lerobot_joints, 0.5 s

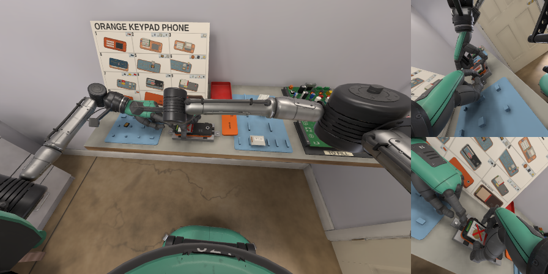R joints 85 8 -93 97 41 -87 90, 470 111 22, 0 -1 -100, 100 2 0, 29, tips 16 16 107, 16 77 108, 6 44 74, -10 40 66, -21 39 60. L joints 34 43 -21 81 109 -85 -83, 484 213 -4, 1 -43 -90, 1 90 -43, 0, tips 33 -78 94, 28 -108 121, 6 -40 64, -10 -38 59, -22 -37 55. Torso joints 241. Base. Head 5 46. Camera 133 10 430, 59 6 -80, 8 -100 -1
{"right_j1.pos": 85.4, "right_j2.pos": 8.2, "right_j3.pos": -93.1, "right_j4.pos": 96.8, "right_j5.pos": 40.7, "right_j6.pos": -86.7, "right_j7.pos": 90.3, "right_grip.pos": 31, "right_thumb_x.pos": 16.0, "right_thumb_y.pos": 16.3, "right_thumb_z.pos": 106.8, "right_index_x.pos": 16.0, "right_index_y.pos": 77.3, "right_index_z.pos": 107.5, "right_middle_x.pos": 5.8, "right_middle_y.pos": 43.9, "right_middle_z.pos": 74.2, "right_ring_x.pos": -9.9, "right_ring_y.pos": 40.0, "right_ring_z.pos": 65.8, "right_little_x.pos": -21.5, "right_little_y.pos": 38.8, "right_little_z.pos": 59.7, "left_j1.pos": 33.7, "left_j2.pos": 43.4, "left_j3.pos": -21.0, "left_j4.pos": 80.6, "left_j5.pos": 108.8, "left_j6.pos": -84.6, "left_j7.pos": -82.6, "left_grip.pos": 0, "left_thumb_x.pos": 33.1, "left_thumb_y.pos": -77.9, "left_thumb_z.pos": 94.4, "left_index_x.pos": 28.4, "left_index_y.pos": -107.7, "left_index_z.pos": 121.1, "left_middle_x.pos": 5.6, "left_middle_y.pos": -40.0, "left_middle_z.pos": 64.0, "left_ring_x.pos": -9.9, "left_ring_y.pos": -37.6, "left_ring_z.pos": 58.7, "left_little_x.pos": -22.1, "left_little_y.pos": -37.2, "left_little_z.pos": 54.6, "t1.pos": 241.3, "forward.pos": 0.0, "left.pos": 0.0, "turn_left.pos": 0.0, "pan.pos": 4.8, "tilt.pos": 46.1}

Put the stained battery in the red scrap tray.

{"right_j1.pos": 85.0, "right_j2.pos": 8.9, "right_j3.pos": -93.3, "right_j4.pos": 97.2, "right_j5.pos": 40.2, "right_j6.pos": -86.2, "right_j7.pos": 90.4, "right_grip.pos": 30, "right_thumb_x.pos": 15.9, "right_thumb_y.pos": 15.7, "right_thumb_z.pos": 106.1, "right_index_x.pos": 15.8, "right_index_y.pos": 76.9, "right_index_z.pos": 107.5, "right_middle_x.pos": 5.8, "right_middle_y.pos": 44.0, "right_middle_z.pos": 74.1, "right_ring_x.pos": -9.9, "right_ring_y.pos": 40.0, "right_ring_z.pos": 65.7, "right_little_x.pos": -21.3, "right_little_y.pos": 38.7, "right_little_z.pos": 59.8, "left_j1.pos": 34.0, "left_j2.pos": 43.1, "left_j3.pos": -22.1, "left_j4.pos": 81.7, "left_j5.pos": 107.3, "left_j6.pos": -83.3, "left_j7.pos": -81.2, "left_grip.pos": 0, "left_thumb_x.pos": 33.3, "left_thumb_y.pos": -78.5, "left_thumb_z.pos": 94.7, "left_index_x.pos": 28.4, "left_index_y.pos": -124.9, "left_index_z.pos": 114.4, "left_middle_x.pos": 5.4, "left_middle_y.pos": -40.2, "left_middle_z.pos": 64.3, "left_ring_x.pos": -10.1, "left_ring_y.pos": -37.8, "left_ring_z.pos": 58.8, "left_little_x.pos": -21.4, "left_little_y.pos": -37.4, "left_little_z.pos": 54.7, "t1.pos": 241.1, "forward.pos": 0.0, "left.pos": -0.1, "turn_left.pos": 0.0, "pan.pos": 4.8, "tilt.pos": 46.1}
